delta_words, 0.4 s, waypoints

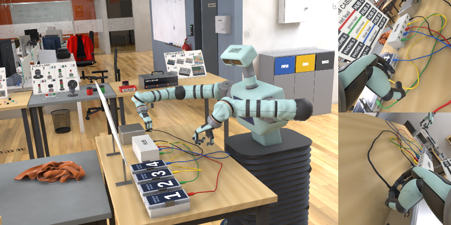R -151 661 1902, 0 100 0, 37 0 -93, 6, tips 15 26 91, 15 50 92, 6 38 53. L 117 564 1405, 0 100 1, 95 0 -32, 14, tips 14 -21 91, 14 -58 92, 5 -36 62. Base. Camera 696, -2 28 96, 100 5 0

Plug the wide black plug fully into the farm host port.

R left 2 cw 1 close 6t501517491i504484490m500499501 L right 0 close 1t500500500i500500500m500500500 B500500500
